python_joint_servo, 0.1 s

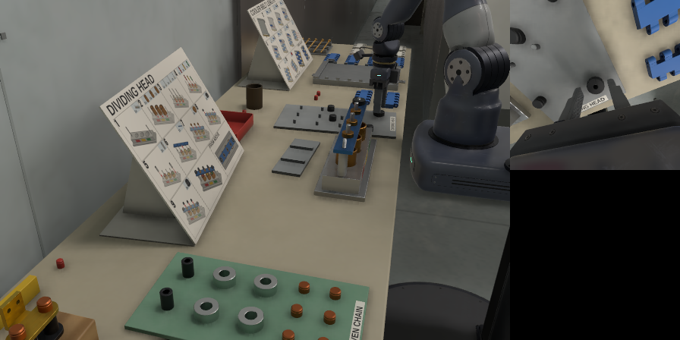R joints 43 27 120 0 34 -33, 275 -200 41, 0 0 -100, -18 -98 0, 46. Torso joints 548. Base. Camera 229 1251 551, 25 -85 -46, -96 -28 -1
arm.servo_j([0.748, 0.463, 2.099, -0.001, 0.585, -0.568])
arm.gripper.move(0.046)
torso.move(0.548)
base.move(0.000, 0.000, 0.000)

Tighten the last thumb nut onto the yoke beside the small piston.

arm.servo_j([0.752, 0.505, 2.104, -0.002, 0.537, -0.571])
